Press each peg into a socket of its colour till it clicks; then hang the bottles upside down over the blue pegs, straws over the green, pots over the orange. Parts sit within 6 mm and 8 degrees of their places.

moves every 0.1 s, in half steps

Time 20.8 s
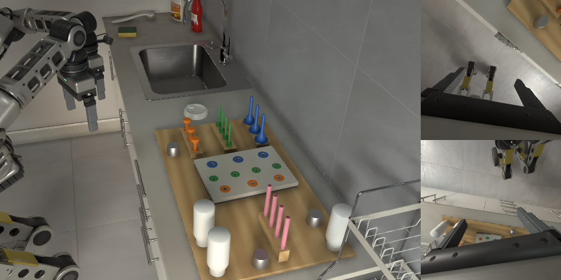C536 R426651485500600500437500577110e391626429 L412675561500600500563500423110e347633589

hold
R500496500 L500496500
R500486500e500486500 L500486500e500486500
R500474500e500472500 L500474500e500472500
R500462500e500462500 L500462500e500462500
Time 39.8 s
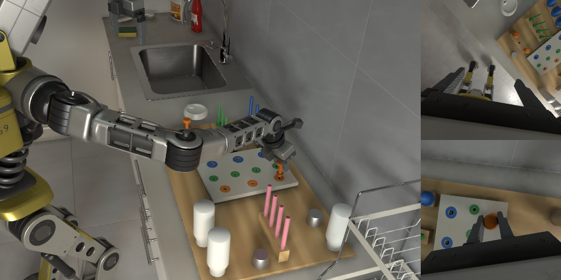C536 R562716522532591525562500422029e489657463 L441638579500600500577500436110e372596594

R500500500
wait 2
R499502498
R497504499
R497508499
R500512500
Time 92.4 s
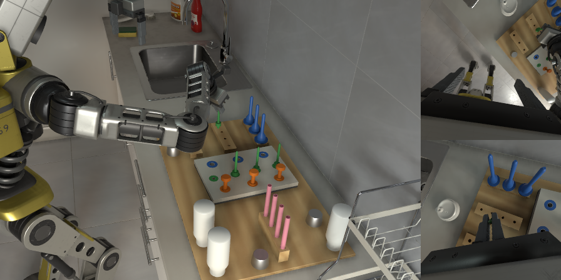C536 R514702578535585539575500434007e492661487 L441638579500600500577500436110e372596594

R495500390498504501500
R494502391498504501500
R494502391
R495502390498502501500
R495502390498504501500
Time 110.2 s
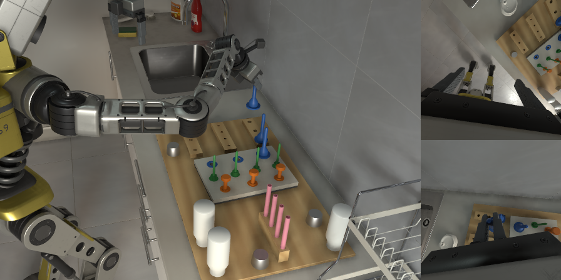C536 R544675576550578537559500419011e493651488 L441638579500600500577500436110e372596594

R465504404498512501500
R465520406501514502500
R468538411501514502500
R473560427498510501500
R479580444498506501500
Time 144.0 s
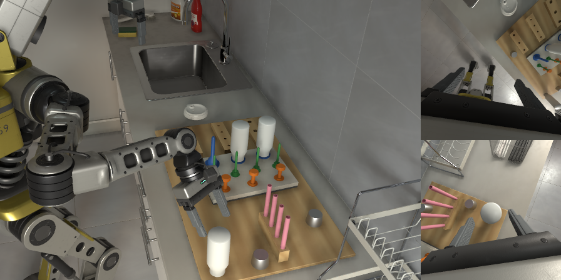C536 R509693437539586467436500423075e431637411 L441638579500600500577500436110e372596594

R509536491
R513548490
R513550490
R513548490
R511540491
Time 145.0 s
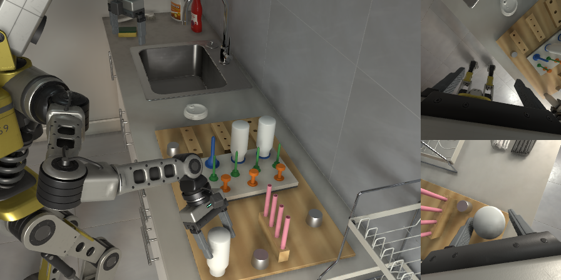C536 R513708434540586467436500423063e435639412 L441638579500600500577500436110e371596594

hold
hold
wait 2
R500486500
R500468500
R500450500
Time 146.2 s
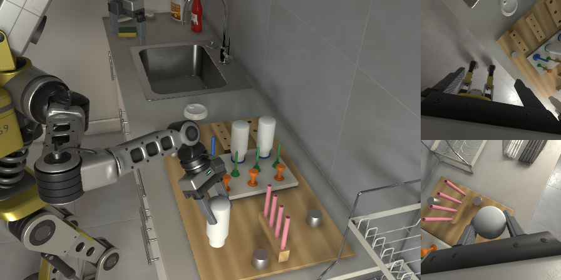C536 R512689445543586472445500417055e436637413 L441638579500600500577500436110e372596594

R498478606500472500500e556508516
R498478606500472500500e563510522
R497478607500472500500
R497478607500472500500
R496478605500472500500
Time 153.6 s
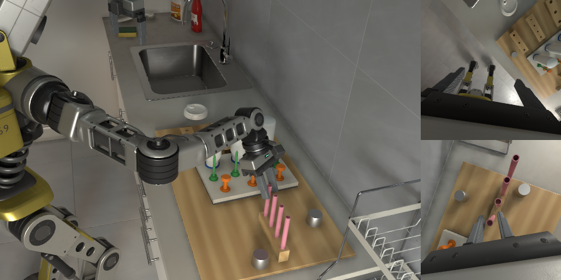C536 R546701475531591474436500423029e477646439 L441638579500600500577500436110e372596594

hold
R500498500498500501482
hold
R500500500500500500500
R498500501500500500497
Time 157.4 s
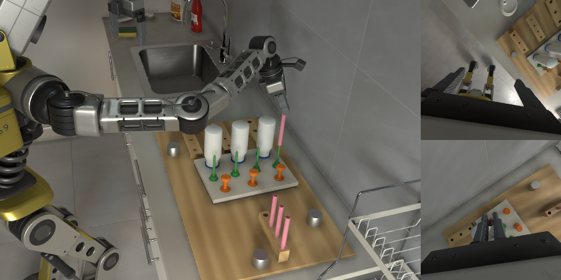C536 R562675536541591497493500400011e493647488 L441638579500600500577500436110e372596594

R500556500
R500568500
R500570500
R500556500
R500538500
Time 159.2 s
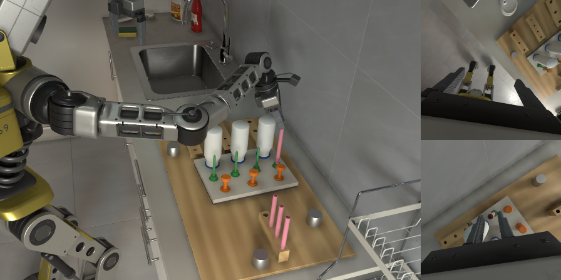C536 R559684536541591497493500400029e493652483 L441638579500600500577500436110e372596594

R476436454500512500500
R485472410500524500500
R492496387500530500500
R491500385501530502500
R490500388501530502500
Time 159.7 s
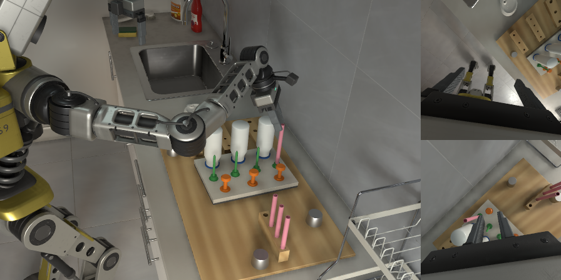C536 R555675517540591490475500403029e491650467 L441638579500600500577500436110e372596594

R492500387500530500500
R492502387498530501500
R490500388498530501500
R490500388500530500500
R489500386500530500500
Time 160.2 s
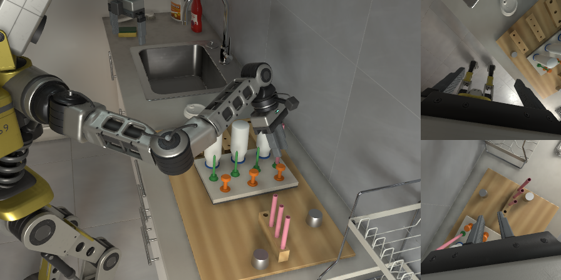C536 R552675487536591479450500414029e483647447 L441638579500600500577500436110e372596594

R489500386501530502500
R490506392501530502500
R493534417500526500500
R496560449498520501500
R498564477498512501500e492502488
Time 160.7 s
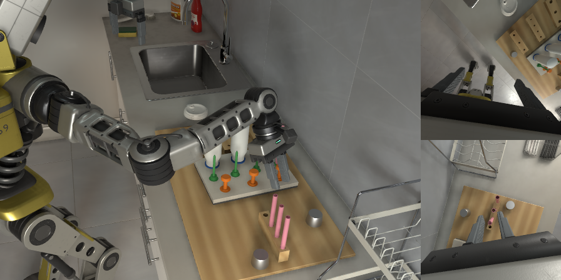C536 R549682459528591471428500431029e475643435 L441638579500600500577500436110e372596594

R499554494500506500500e495504494
R500530500e499502498
R500510500500502500500e500502500
hold
hold
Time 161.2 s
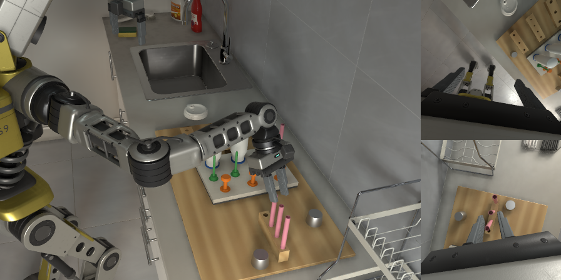C536 R549689458527591470425500433029e474644435 L441638579500600500577500436110e372597594

R503512497
R506528493
R508540490
R510542489
R508540490
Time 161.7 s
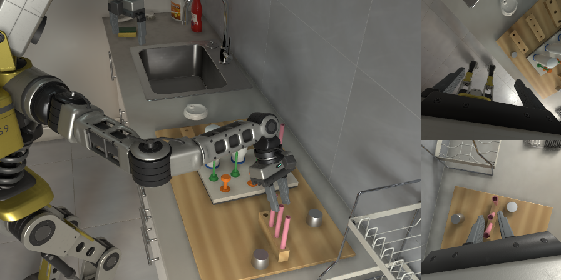C536 R551697456527591470425500433029e474644435 L441638579500600500577500436110e372597594

R506534493
R502520495
hold
hold
R500500500500498500481
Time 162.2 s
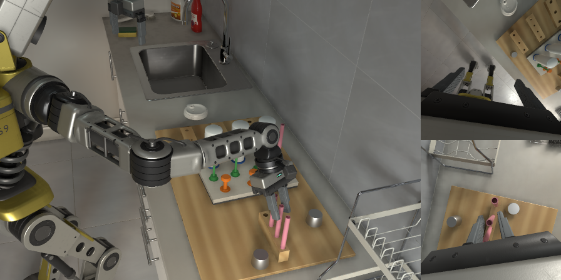C536 R551701455527591470426500433029e475645435 L441638579500600500577500436110e372597594

hold
hold
hold
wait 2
R500484500
R500466500
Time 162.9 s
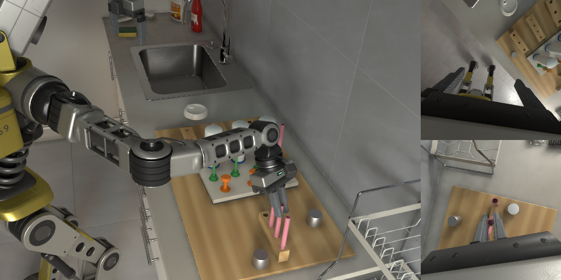C536 R551699455527591470426500433012e474644435 L441638579500600500577500436110e372597594

R500442500
R500424500
R500408500
R501398502
R501392502
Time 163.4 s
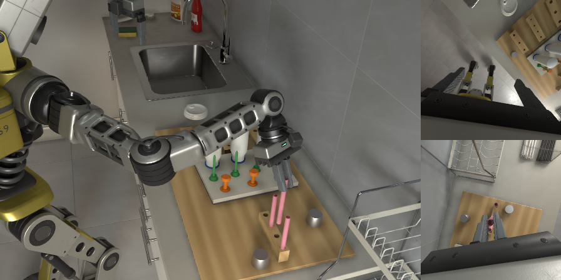C536 R552676455527591470426500433012e476644436 L441638579500600500577500436110e372597594

R501398506
R497424537498490501500
R494454573498480501500
R492480598499472498500e523502536
R491496610500470500500e520502535
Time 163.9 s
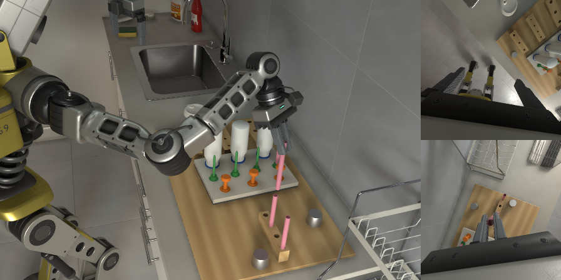C536 R550661471532591475438500422012e482646446 L441638579500600500577500436110e372596594

R488502613500470500500e521500541 Le499498503
R489502615500468500500
R488500613500468500500
R488500613500468500500
R488500613500468500500
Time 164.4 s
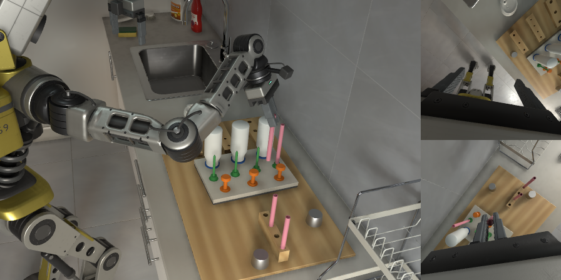C536 R547661502538591484463499407012e489647459 L441638579500600500577500436110e372596594

R488500613500470500500
R489500611503470501500
R489504606503470501500
R490518579500474500500
R495532551500480500500
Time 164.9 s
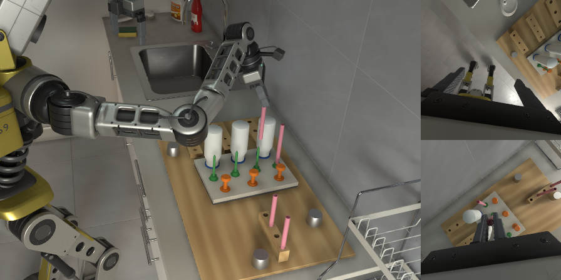C536 R545664528540591495488499401012e492648475 L441638580500600500577500436110e372596594

R497542523500488500500
R499542507500492500500
R500528500
R502512499
hold
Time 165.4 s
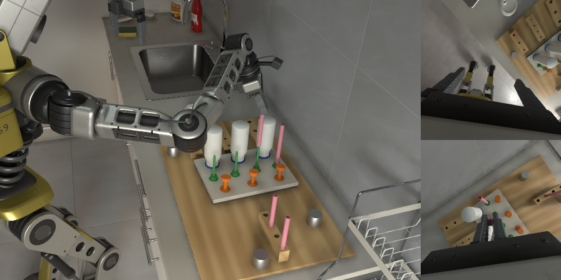C536 R545671530540591497493500400012e492651474 L441638579500600500577500436110e372596594

hold
R499500498
hold
R500502500
R500512500
R500526500
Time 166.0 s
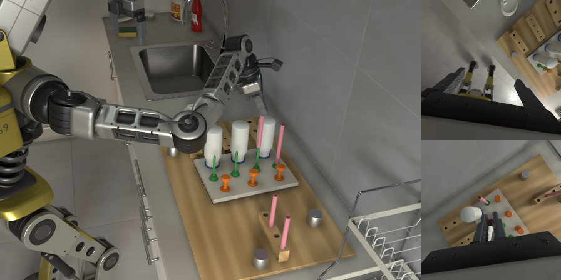C536 R545672530540592497493500400012e492651474 L441638579500600500577500436110e372596594

R502542499
R502556499
R500568500
R498572501
R499558498e496506482
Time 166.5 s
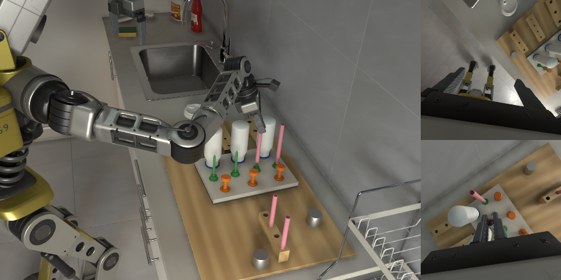C536 R545687530540592497493499400012e491656470 L441638579500600500577500436110e372596594

R499540498e497506488
R498518501e498506496
Re499502498
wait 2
R500500500500500500517
hold
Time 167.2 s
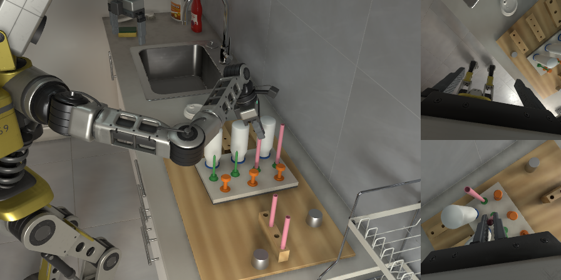C536 R545693530540591497493500400012e491657468 L441638579500600500577500436110e372597594

hold
hold
hold
hold
hold
hold
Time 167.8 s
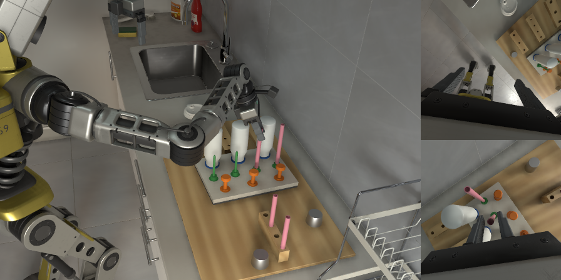C536 R545693530540591497493500400029e491657468 L441638579500600500577500436110e372597594

hold
hold
hold
hold
hold
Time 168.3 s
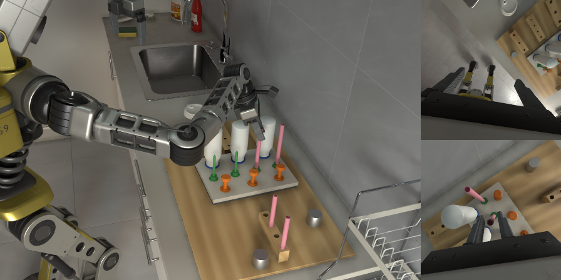C536 R545693530540591497493500400029e491657468 L441638579500600500577500436110e372597594

hold
hold
R496480500
R489454501
R481424498
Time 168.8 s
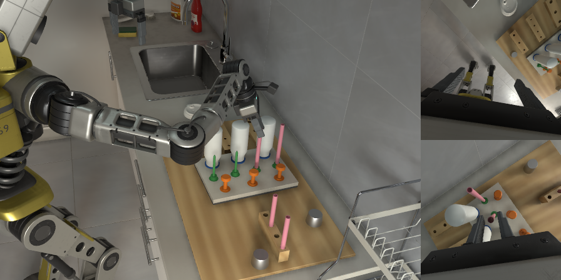C536 R544688530540591497493500400029e491655469 L441638579500600500577500436110e372597594

R478410490
R485424458501500497500
R498452424
R509478399501500497500
R514494392498500496500
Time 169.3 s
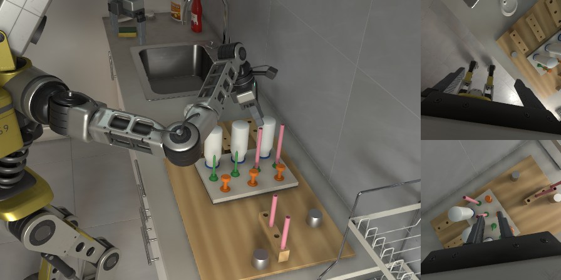C536 R541672516542591498493500400029e488650458 L441638579500600500577500436110e372597594

R514498392498500496500
R515500394500500496500
R517500393500500496500
R516500391500500496500
R514500392500500496500
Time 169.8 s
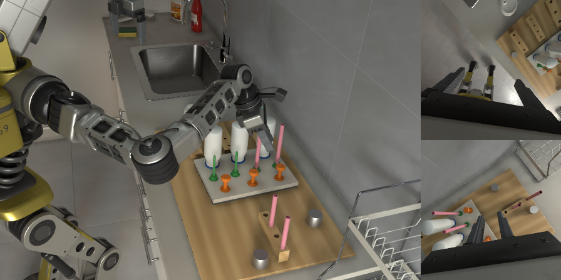C536 R545672486546589497493500400029e475643435 L441638579500600500577500436110e372597594

R514498392498500496500
R516498391498500496500e448484454
R516500391500500496500e448490458
R515508394500500496500e454488466
R514520401500500496500e461492474
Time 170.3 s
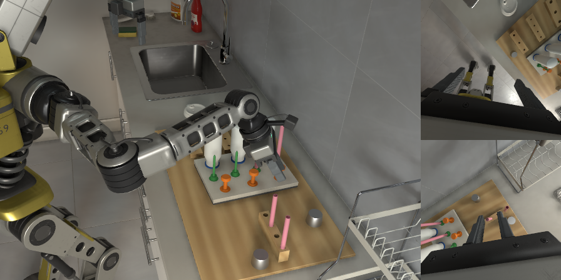C536 R548672460549587497494500400029e460638423 L441638579500600500577500436110e372597594

R509550430498500496500e468500479
R507578462498500496500
R503576488
R500556496
R498528501
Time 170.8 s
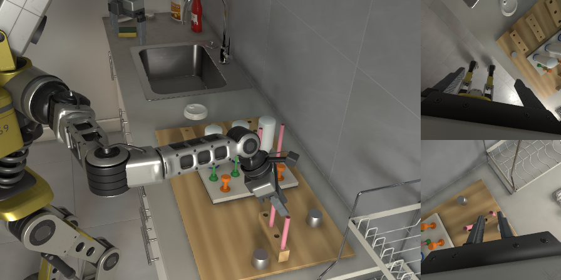C536 R550688447551586497494500400029e456638420 L441638579500600500577500436110e372596594

hold
R500500500
hold
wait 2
R507514501
R513528500
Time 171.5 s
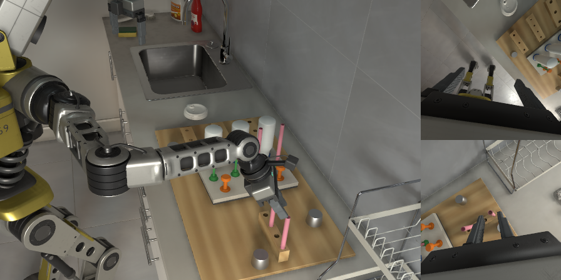C536 R551690447551586497494500400029e456638421 L441638579500600500577500436110e372596594

R517538499
R517542499
R515540500
R513532500
R509518500
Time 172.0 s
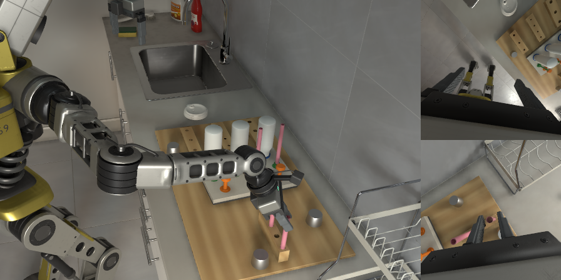C536 R555700447551586497494500400029e461640423 L441638579500600500577500436110e372596594

hold
hold
R498500501500500500481
hold
hold
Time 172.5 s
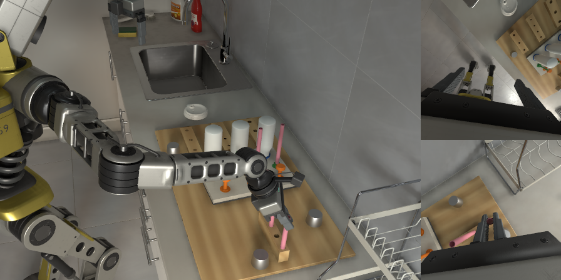C536 R555701447551586497494500400012e461640423 L441638579500600500577500436110e372596594

hold
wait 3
R500484500
R500466500
R500442500e493504494
R499424498
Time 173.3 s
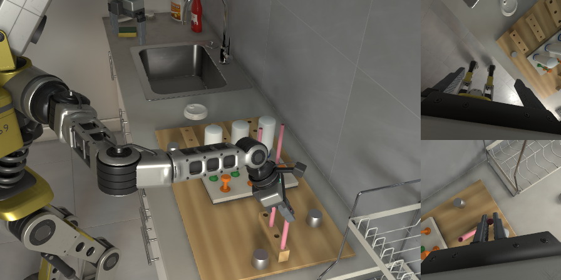C536 R555692447551586497494500400012e460640423 L441638579500600500577500436110e372596594

R500410500
R499402503
R496398515
R489402529
R482416552500496500500
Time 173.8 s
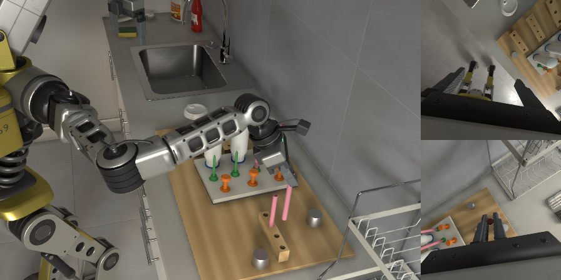C536 R553666451551586497494500400012e461639424 L441638579500600500577500436110e372596594

R475436575500494500500e527506521
R469460591500492500500e527512521
R466480597500492500500
R463492601500492500500
R464500603500492500500
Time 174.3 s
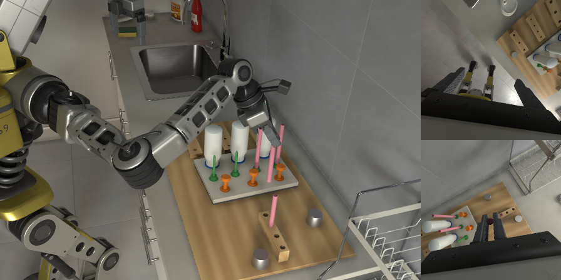C536 R545658476552586500501500400012e469641429 L441638579500600500577500436110e372596594

R464502604500492500500
R464502604500492500500
R464500603500492500500
R462502603501492502500
R462506603501492502500
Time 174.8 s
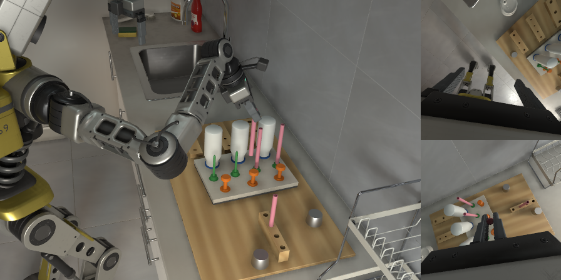C536 R536658502551586504508500400012e480645442 L441638579500600500577500436110e372596594

R465512600502492499500
R468528592502492499500
R471546580500492500500
R481552550
R492548521
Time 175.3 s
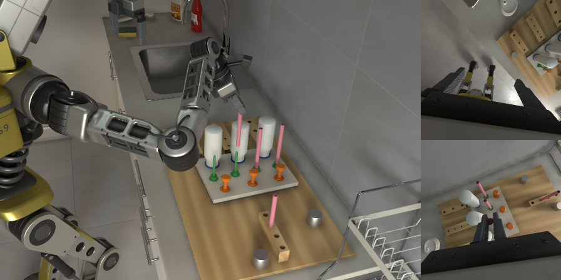C536 R528667524551586507514500401012e487651456 L441638580500600500577500436110e372596594

R498530505
R500512500
hold
R500502500
hold
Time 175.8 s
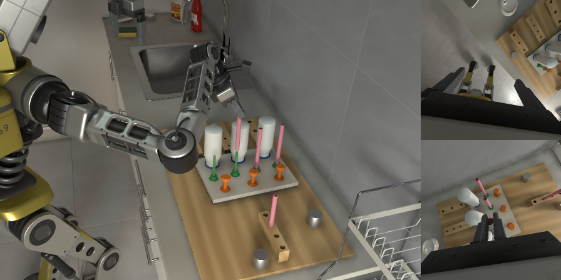C536 R528671524551586507514500401012e487651455 L441638579500600500577500436110e372596594

hold
R502512499
R502526499
R502542499
R500554500
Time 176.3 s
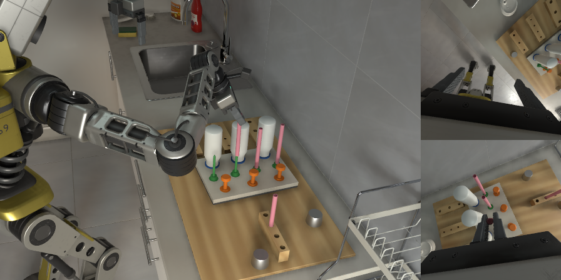C536 R528678524551586507514500401012e486652453 L441638579500600500577500436110e372596594

R498566501
R498572501
R500558500
R500540500
R500520500
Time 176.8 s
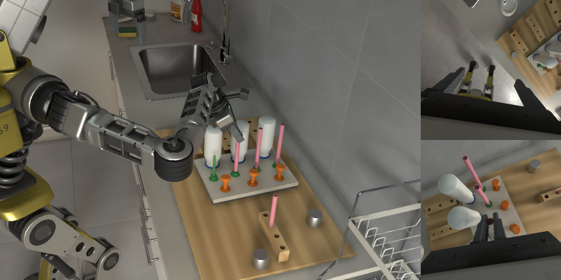C536 R528693525551586507514500401012e485654450 L441638579500600500577500436110e372596594

hold
hold
R500500500500498500517
hold
hold
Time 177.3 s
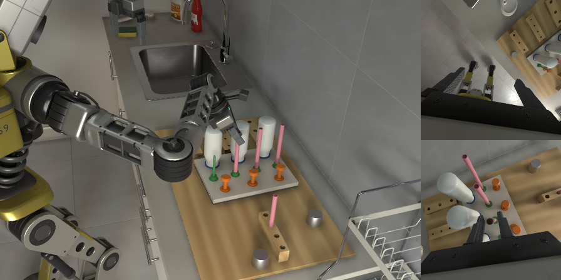C536 R528693524551586508515500401029e484653450 L441638579500600500577500436110e372596594

R500500500
hold
hold
hold
hold
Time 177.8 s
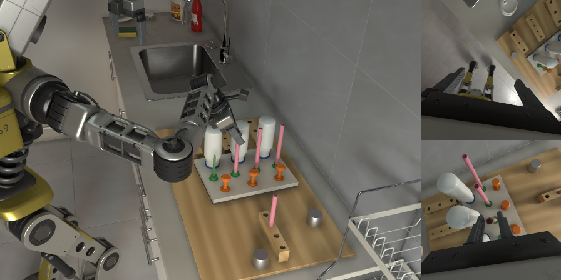C536 R528693524551586508515500401029e484653450 L441638579500600500577500436110e372596594

hold
hold
hold
hold
hold
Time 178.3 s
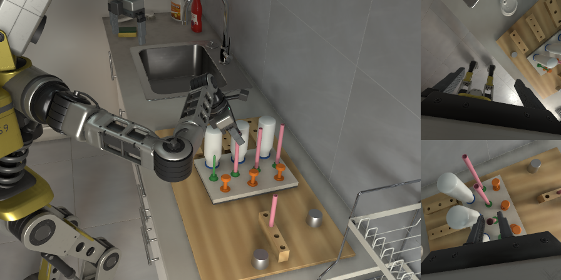C536 R528693524551586508515500401029e484653450 L441638579500600500577500436110e372596594

hold
hold
hold
hold
hold
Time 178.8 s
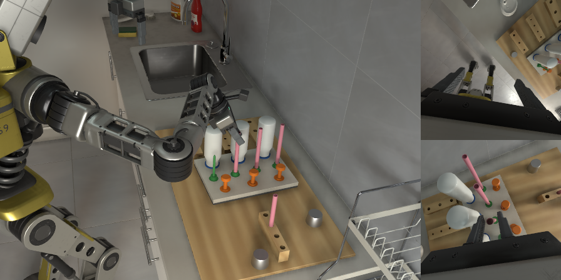C536 R528693524551586508515500401029e484653450 L441638579500600500577500436110e372596594

R495478498
R488452497
R481424493
R482412484
R499426454500502500500
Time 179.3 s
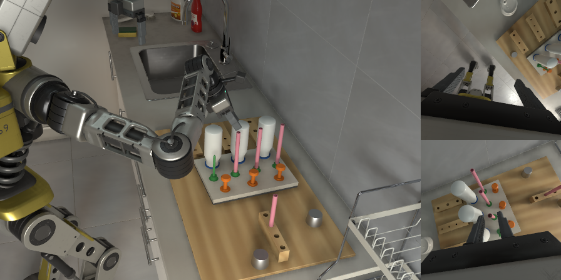C536 R525678523551585508515500401029e485651450 L441638580500600500577500436110e372596594

R518452424500504500500
R531476404500504500500
R537494399498504501500e446460426
R541500397498504501500e444468436
R541500397500504500500
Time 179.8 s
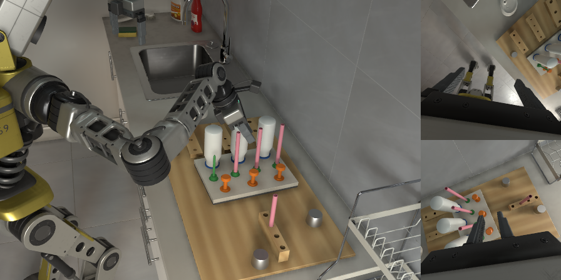C536 R534672496551586506511500401029e472641433 L441638580500600500577500436110e372597594

R541500397500504500500
R541502397500504500500
R539506398500504500500
R537516404500504500500
R527548430
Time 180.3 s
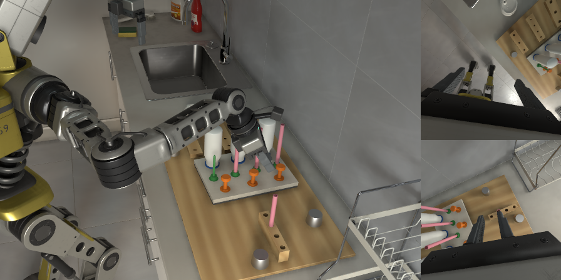C536 R544674469551586504508500400029e459635423 L441638579500600500577500436110e372596594

R516578462500502500500
R505578487e497504497
R500556496e503506501
R500528500e503504501
hold
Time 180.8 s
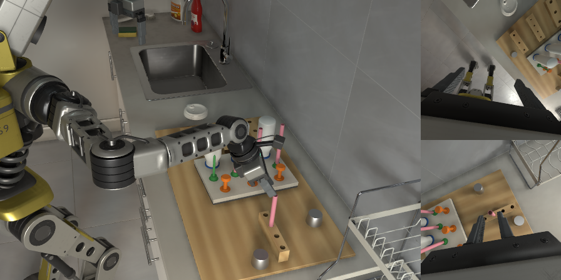C536 R545689466551586504507500400029e458635422 L441638579500600500577500436110e372597594

hold
R498500501
R500502500
R506514499
R512528501
R517538503
R519542502
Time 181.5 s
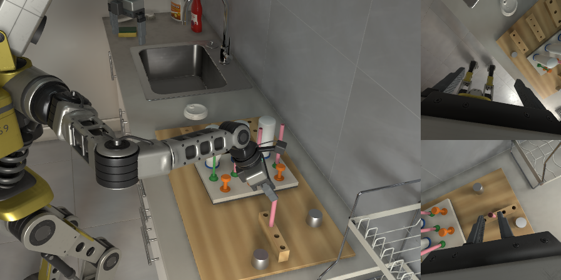C536 R547694466551586504507500400029e460636423 L441638579500600500577500436110e372597594

R516540501
R513532500
R509518500
hold
hold
